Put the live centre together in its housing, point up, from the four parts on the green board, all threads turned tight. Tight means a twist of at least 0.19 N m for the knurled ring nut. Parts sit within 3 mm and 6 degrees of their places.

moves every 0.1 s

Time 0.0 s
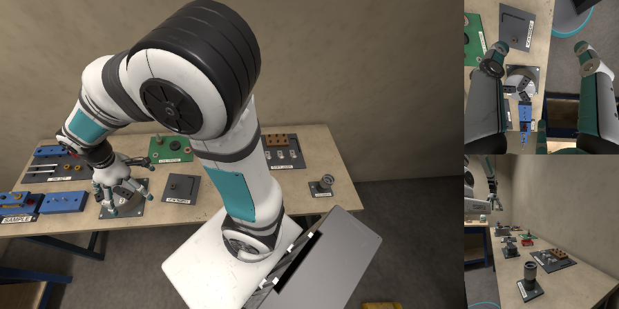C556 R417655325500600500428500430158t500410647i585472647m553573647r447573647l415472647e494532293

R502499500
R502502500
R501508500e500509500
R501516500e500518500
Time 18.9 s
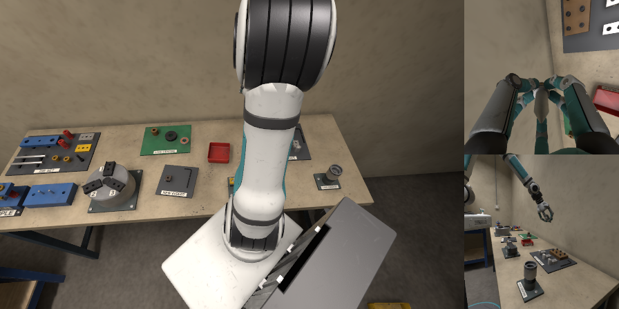C556 R528647424506582557412531464024t500480646i519494646m511516645r489516645l481494645e515533308

R556499496500509498500
R555499496499510498500
R555499496499510499500
R555500494500510499500
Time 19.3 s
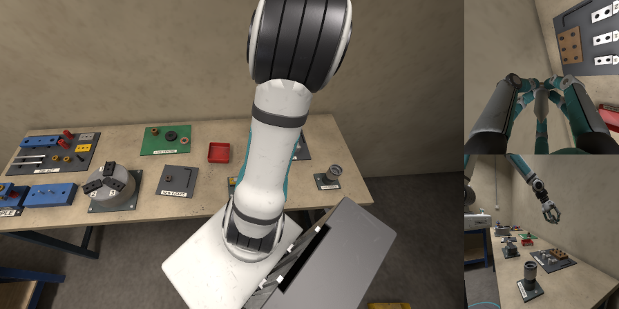C556 R552647422515582555408532477024t500480646i519494646m511516645r489516645l481494645e519534310

R555501490500510498500
R552502484500510498500
R550503478499511498500
R547504473496511501500
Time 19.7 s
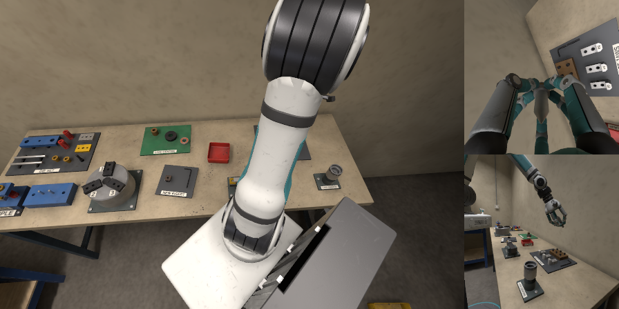C556 R575649414525583551406534491024t500480646i519494646m511516645r489516645l481494645e524534310

R543505468492510505500
R538507463489509507500
R534508459488509508500t500515491m490486491r510486491l518503490
R528509455487509509500
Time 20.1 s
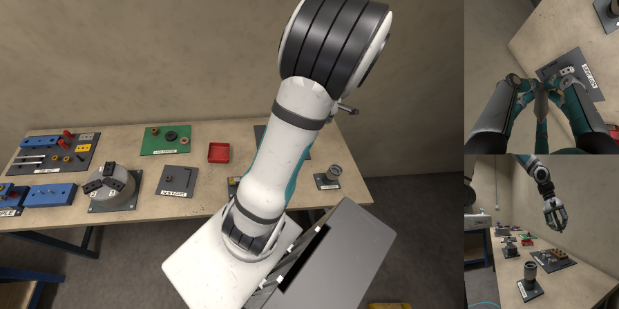C556 R591653397520592534402521500024t500480646i519494645m511516645r489516645l481494645e529535310

R524510452487509509500
R521510451488509509500
R519511450488508509500
R519511450488508508500
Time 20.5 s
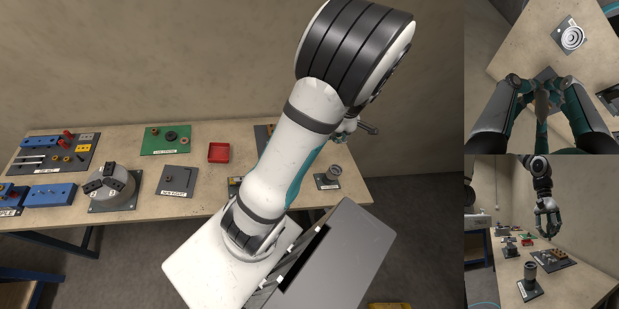C556 R600658375510598515401508510022t500481645i518495645m511516645r489516645l481494645e535536308

R519511452488508508500r511486490
R516514458489507507500
R513517466491505506500
R507516480495503503500
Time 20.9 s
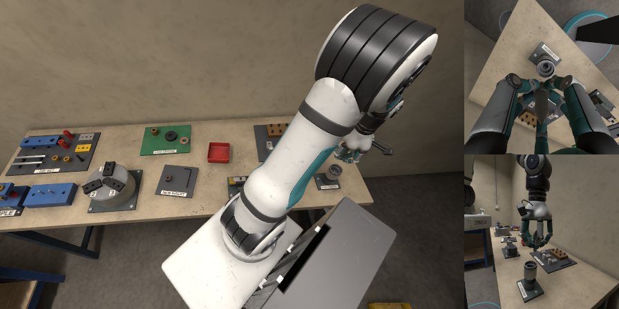C556 R606664359501600502402500518023t500481645i518495645m511516645r489516645l481494645e543539309

R502513492
R498507498
hold
hold
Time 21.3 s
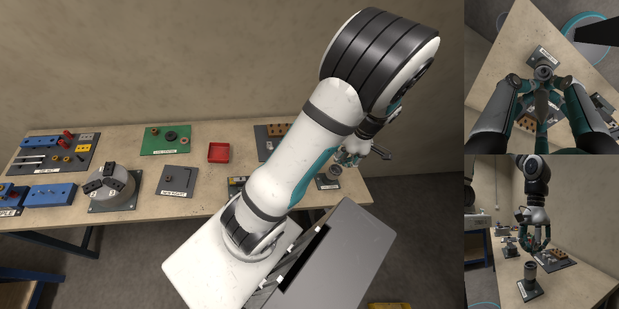C556 R606668357500600500402500519023t500481645i518495645m511516645r489516645l481494645e545540310

Rt500514493r512486490l517504490
hold
hold
hold
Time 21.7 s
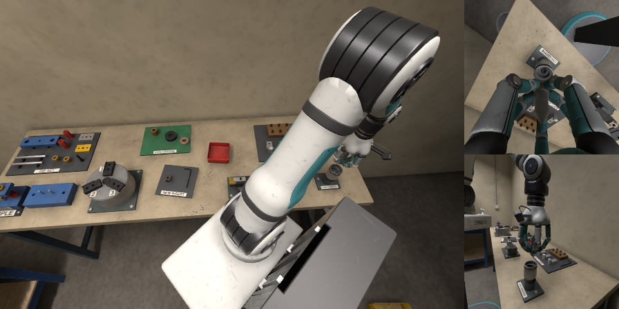C556 R606668357500600500402500519022t500481645i518495645m511516645r489516645l481495645e545540310

R497499500
hold
hold
hold
R500504499
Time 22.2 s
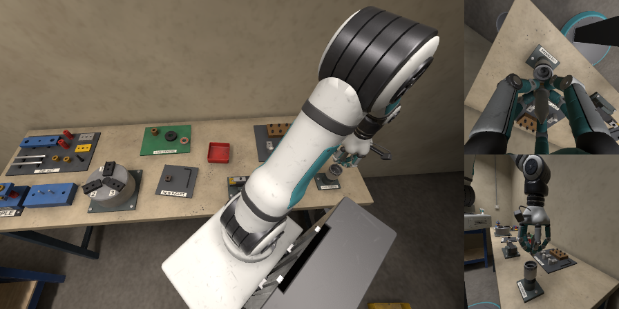C556 R606668357500600500402500519022t500481645i518495645m511516645r489516645l481495645e544540310

R500510497
R500516496
R499519495
R499517496
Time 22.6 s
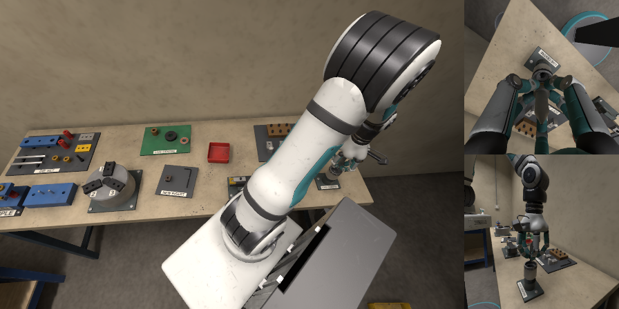C556 R606675356500600500402500519022t500481645i518495645m511516645r489516645l481495645e548542312

R499513498
R499510499
R498508500500500500500t500511494i487503493m492490493r509489492l513503493
R498504500t500504498i495501498m497497498r503496498l504501498
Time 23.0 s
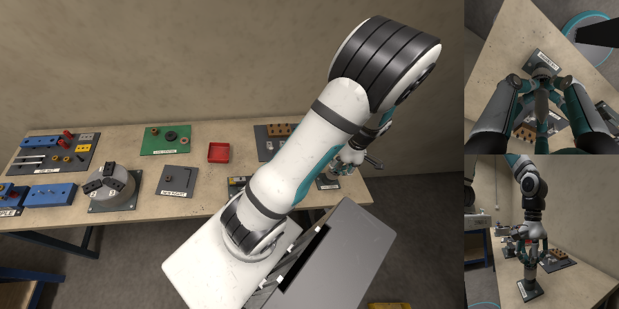C556 R606681355500600500402500519023t500481645i518495645m511516645r489516645l481495645e550544313

R499501500t500499500i501500500m500501500r500501500l499500500
hold
Rt500499500m500500499r500500499
Rt500499500i501500500r500500499l500499500
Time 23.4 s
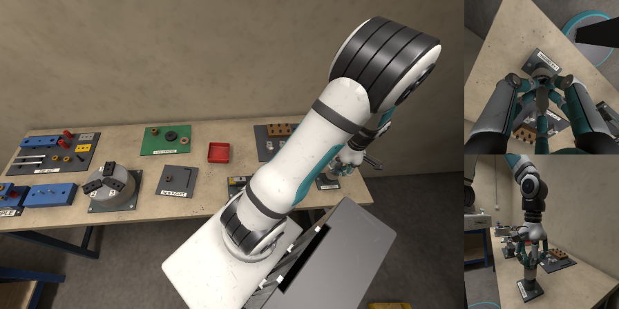C556 R606681355500600500402500519025t500480646i520495646m512517645r489517646l480495645e551544314

Rt500497500i503499500m502502500r498502500l498499500
hold
Rt500497500i503498500m502503501r498502501l497499500
Rt500498501i502498501m502502501r498502501l498499501
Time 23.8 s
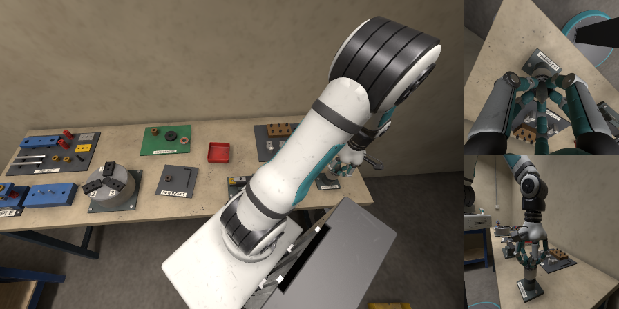C556 R606681355500600500402500519031t500476646i523494646m513519646r487519646l478493645e551544314

Rt500498501l498499501
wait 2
R499494499t500496500i505498500m503503500r497503500l496498500
R498486500t500493500i510496500m505506500r495506500l493497500
R497474504t500492500i509497500m505507500r495507500l492497500
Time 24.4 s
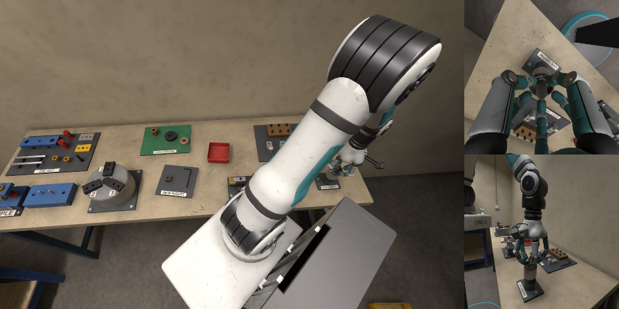C556 R606678355500600500402500519040t500471646i527491646m517522646r484522646l474491646e549543312

R495466510t500495500i505498500
R489466521505497497500
R482472533509494493500
R478479541511492492500
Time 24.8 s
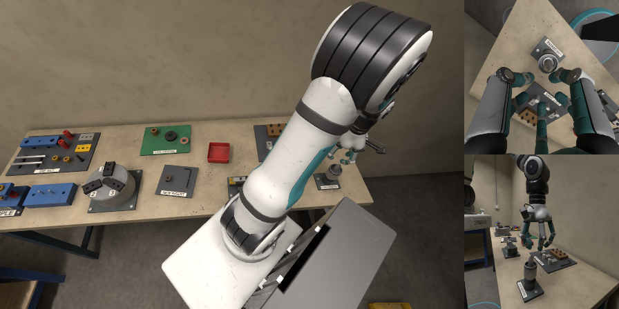C556 R602665365505600507401504515051t500466646i532489646m520527646r480527646l468490646e539538309

R477485546511492492500
R477488547511493492500
R477487546512493492500
R476488545512492492500
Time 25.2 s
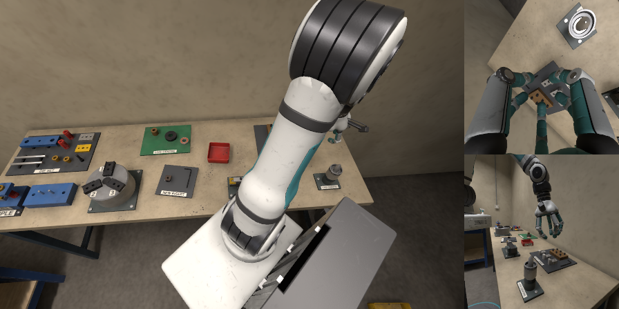C556 R594659383514597522401514506052t500466646i532489646m520527646r480528646l468489646e532535309

R474488544512492492500
R470489542512492492500
R467490540513492492500
R463491536512491493500
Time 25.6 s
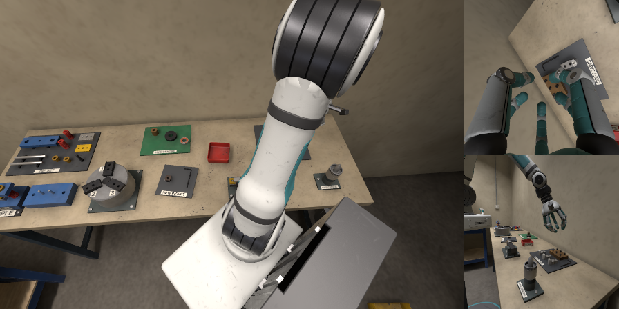C556 R581654405523587543404527497052t500466646i532489646m520527646r480528646l468489646e527535310

R460492533510491494500
R456493529506491497500
R453494526503491501500
R451495522501491502500
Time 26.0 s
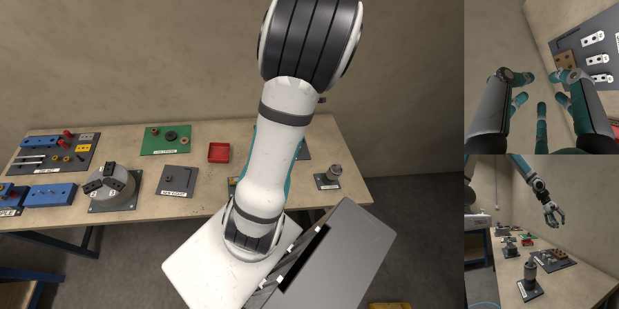C556 R563651419521582554406533487052t500466646i532489646m520527646r480528646l468489646e522534311

R449497517501490502500
R448498513501490502500
R448499510500491502500
R447501507500492502500
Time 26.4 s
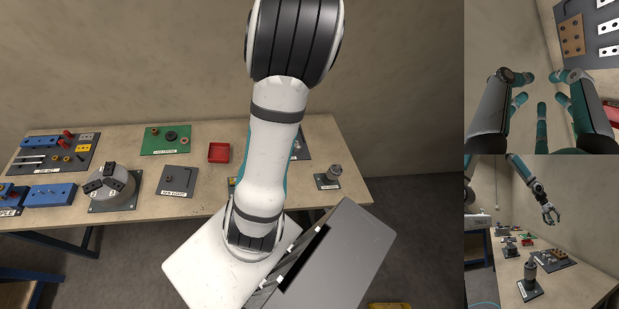C556 R540650426511582556408531474052t500466646i532489646m520527646r480528646l468489646e518534313

R446502505501491502500
R447504502501491502500
R447506501500491502500
R447508499497491502500
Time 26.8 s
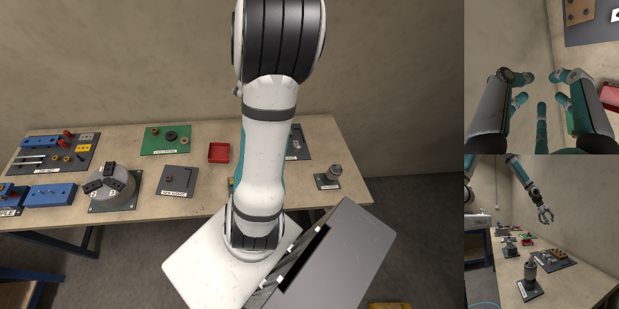C556 R517652427502582558412529462052t500466646i532489646m520527646r480528646l468489646e513535314

R447509497494492500500
R448511496491492499500
R449513494488492498500
R450515492487492498500
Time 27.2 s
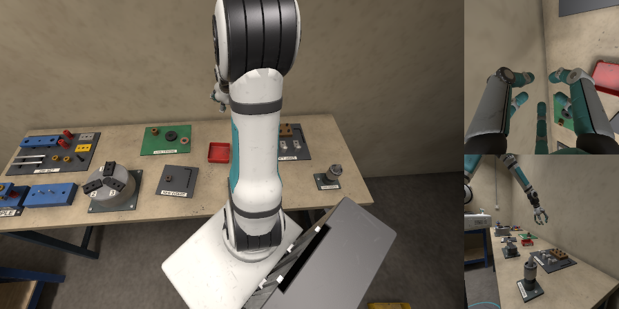C556 R497656426497587549417525450052t500466646i532489646m520527646r480528646l468489646e508537319

R450516490487493498500
R452517489487493498500
R453518487487493498500
R454519486487492498500
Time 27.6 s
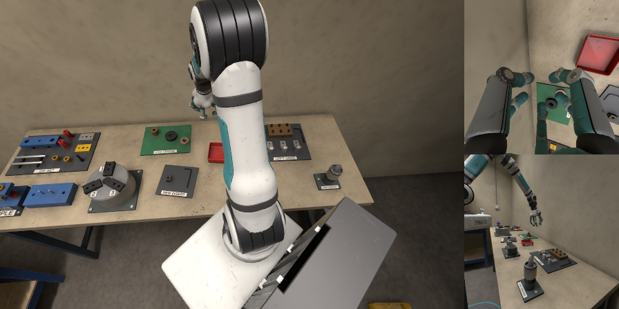C556 R472665421497596527425516436052t500466646i532489646m520527646r480528646l468489646e499542327

R454520486487492497500
R454521487487493497500
R455523488488493498500
R462530489489494499500
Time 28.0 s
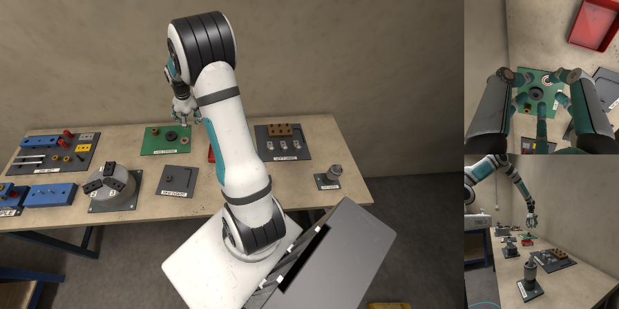C556 R454674416499599510432507427052t500466646i532489646m520527646r480528646l468489646e488551337

R471538491492495499500
R483541494496497500500
R493538497
R499528499
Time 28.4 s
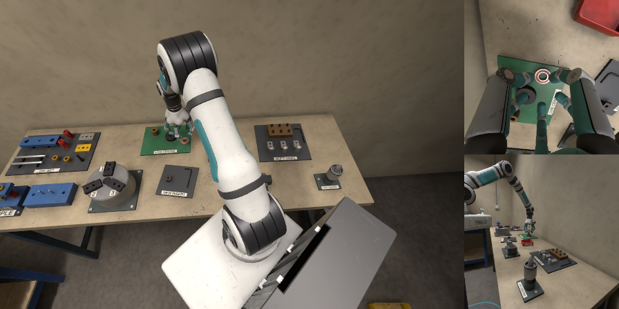C557 R443693412500600500437500423052t500466646i532489646m520527646r480528646l468489646e480562345

R501517499500500500500
R501507499
hold
hold
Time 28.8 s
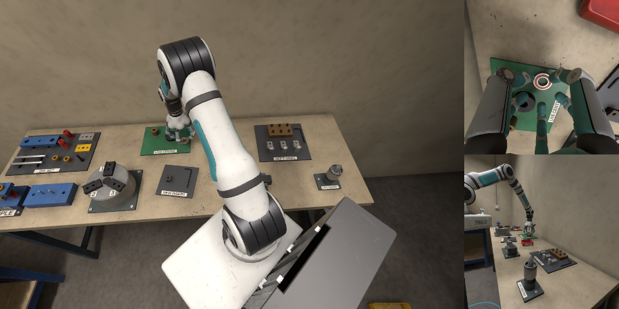C556 R443697412500600500437500423052t500466646i532489646m520527646r480528646l468489646e479565347

hold
hold
R501499500
R503499500
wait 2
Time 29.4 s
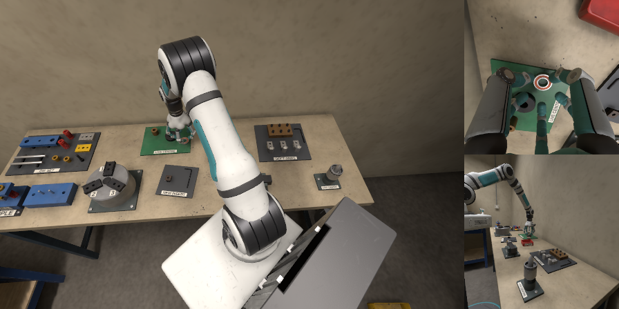C557 R443697412500600500437500423052t500466646i532489646m520527646r480528646l468489646e479565347

hold
R501505498
R501511498
R501514498
R500515498
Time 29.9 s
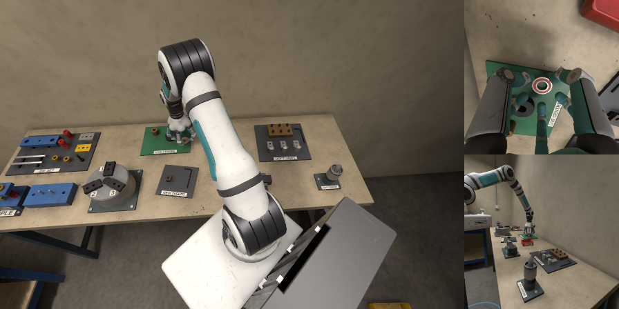C557 R444702412500600500437500423052t500466646i532489646m520527646r480528646l468489646e478567348

R500513498
R501510499
hold
hold
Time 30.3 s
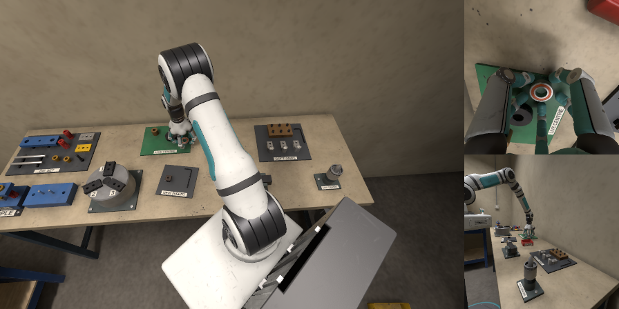C557 R443706411500600500437500423052t500466646i532489646m520527646r480528646l468489646e478570349

Rt500501500r500499500l501500500
Rt500505500i496501500m498497500r502497500l504501500
hold
Rt500505500m498497500r502497500l504501500
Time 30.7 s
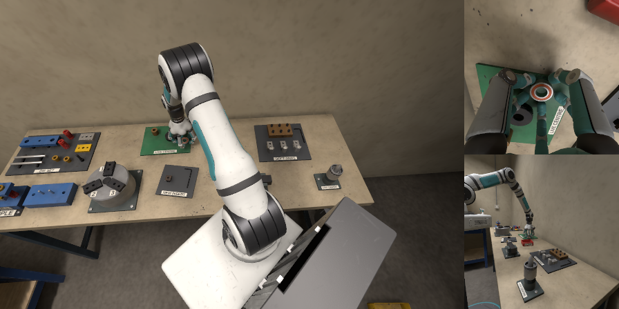C557 R443706411500600500437500423046t500470646i530490646m519526646r481526646l471490646e478570349

Rt500504500i496502500m497497500r502497500l504502500
Rm498497500r502497500l504502500
Rt500501500i499501500m499499500r501499500l501500500
Rt500503498i497501498m498497498r503497498l504501498
Rt500507497i491503496m494492496r506492496l509503496
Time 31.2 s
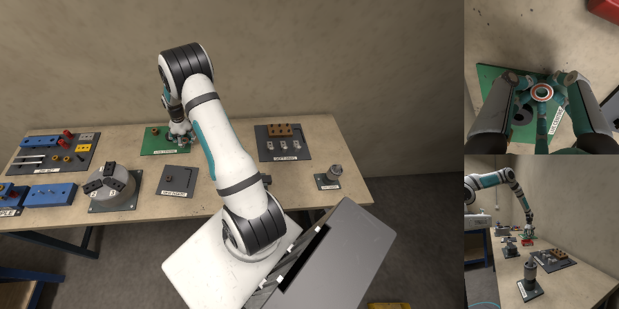C557 R443706411500600500437500423039t500474646i526492646m517523646r484523646l474492646e478570349

Rt500511495i487504494m492488494r508488494l513505494
Rm492489494l512504494
R501494499t500509496
R501488499
R501479500
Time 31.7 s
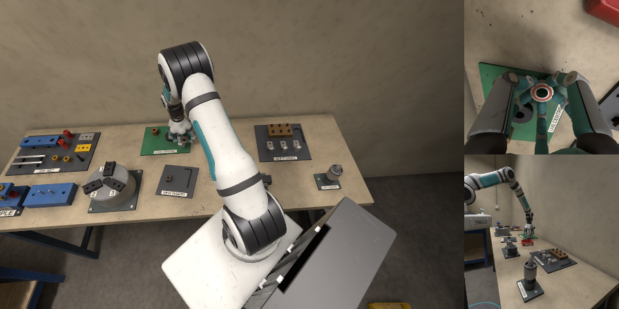C557 R443704411500600500437500423037t500475646i525492645m516522645r484522646l476492645e478568348

R501474499i489504495
R501477499
R501485499
R500493500
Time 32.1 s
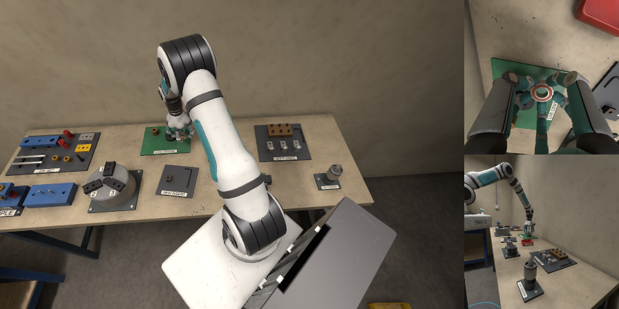C556 R443696411500600500437500423037t500475646i525492645m516522645r484522646l476492645e480563345

R500497500
hold
hold
R501493499
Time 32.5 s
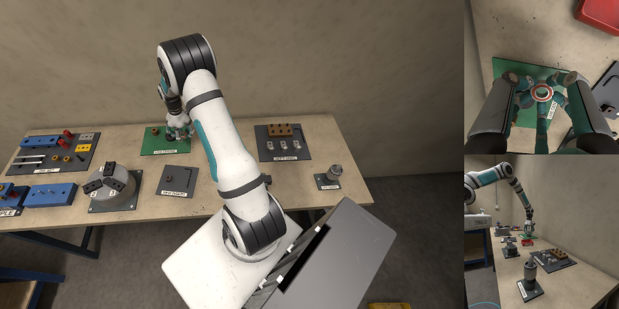C557 R443694411500600500437500423037t500475646i525492645m516522645r484522646l476492645e480563345

R502485500
R505474501
R511465502501501500500
R523462506505503502500
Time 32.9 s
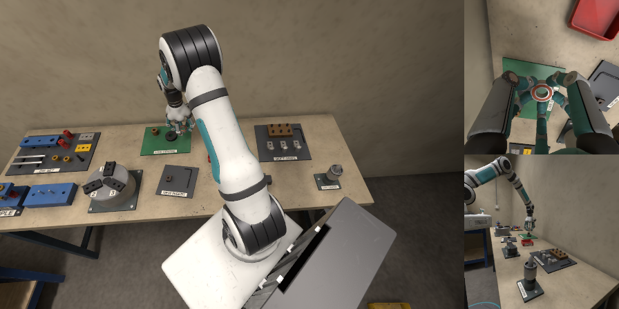C557 R446684412500600501436501423037t500475646i525492645m516522645r484522646l476492645e483557341

R535465508510506503500
R543471510513507503500
R546476512513507502500
R547478513512507502500
